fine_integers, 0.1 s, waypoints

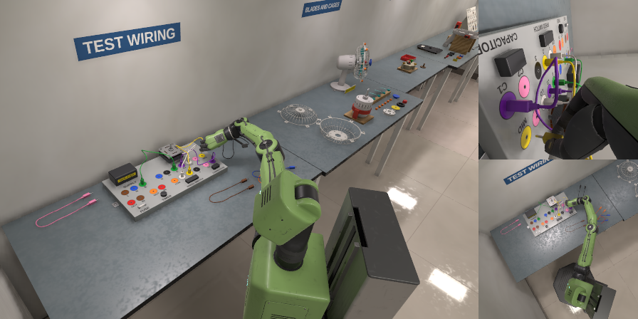R 403 -738 76, 66 -37 -66, 54 84 7, 1, tips 17 35 124, 16 57 125, 7 45 62, -10 44 55. Base. Camera 160 462 957, 5 -79 -61, -99 -12 9
40317,-73807,7635,6884,21934,-2136,72,1738,3543,12435,1593,5712,12515,694,4520,6218,-1041,4375,5531,0,0,0

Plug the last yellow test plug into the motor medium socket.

40454,-74093,6788,7182,21850,-2280,0,1888,4793,12028,1829,4365,12039,690,4524,6214,-1040,4383,5534,-22,0,0
